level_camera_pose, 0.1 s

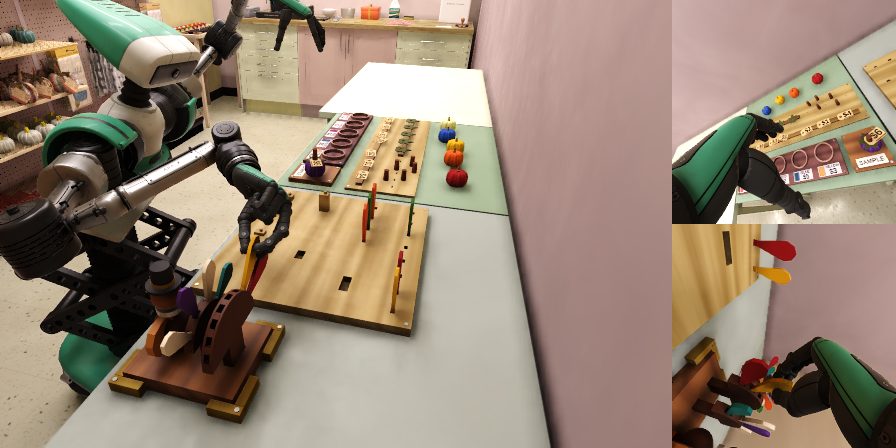R -116 363 531, -18 42 -89, 98 -5 -22, 7, tips 15 34 124, 24 56 126, 7 57 125, -10 43 56, -22 42 51. L -98 190 1246, 0 100 0, -100 0 -1, 96, tips 15 12 123, 21 -106 124, 4 -106 125, -13 -107 122, -28 -104 102. Base. Camera 502, 1 52 86, 100 -2 0
R471591383482542411598495478007t500500500i500500500m500500500r500500500l500500500 L475547561500600500400500499096t500500500i500500500m500500500r500500500l500500500 B500500500

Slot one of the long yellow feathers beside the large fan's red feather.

R472590384483542411598495478016t500496500i500506500m500504500r500498504l500499504
